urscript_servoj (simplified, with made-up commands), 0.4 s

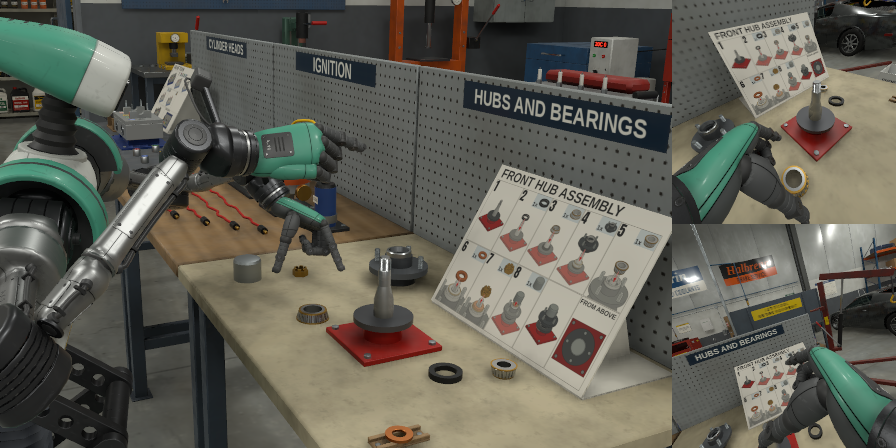R joints 6 78 41 143 -116 51 -84, 470 -201 353, 54 71 -45, 84 -43 34, 72, tips 15 -12 123, 16 105 124, 6 44 74, -10 40 67, -22 39 60. L joints 68 51 -53 126 57 -69 68, 497 49 100, -5 -46 -89, -99 12 0, 72, tips 15 12 123, 16 -105 124, 6 -43 74, -10 -40 66, -21 -39 60. Torso joints 174. Base. Camera 259 -1251 572, 21 94 -28, 98 -21 1
right: servoj([0.1039, 1.3547, 0.7109, 2.4958, -2.0212, 0.8944, -1.4584])
right: rq_move(64)
right: set_thumb([0.015, -0.012, 0.123])
right: set_index([0.016, 0.105, 0.124])
right: set_middle([0.006, 0.044, 0.074])
right: set_ring([-0.010, 0.040, 0.067])
right: set_little([-0.022, 0.039, 0.060])
left: servoj([1.1849, 0.8963, -0.9210, 2.1907, 0.9986, -1.1970, 1.1910])
left: rq_move(64)
left: set_thumb([0.015, 0.012, 0.123])
left: set_index([0.016, -0.105, 0.124])
left: set_middle([0.006, -0.043, 0.074])
left: set_ring([-0.010, -0.040, 0.066])
left: set_little([-0.021, -0.039, 0.060])
set_torso([0.174])
set_base([0.000, 0.000, 0.0000])

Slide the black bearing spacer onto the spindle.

right: rq_move(65)
right: set_index([0.016, 0.106, 0.124])
right: set_middle([0.006, 0.043, 0.075])
right: set_ring([-0.010, 0.040, 0.066])
right: set_little([-0.021, 0.039, 0.059])
left: servoj([1.1953, 0.8947, -0.9456, 2.1941, 0.9865, -1.1891, 1.1955])
left: rq_move(65)
left: set_index([0.016, -0.106, 0.124])
left: set_little([-0.021, -0.039, 0.059])
set_base([0.000, 0.000, 0.0001])
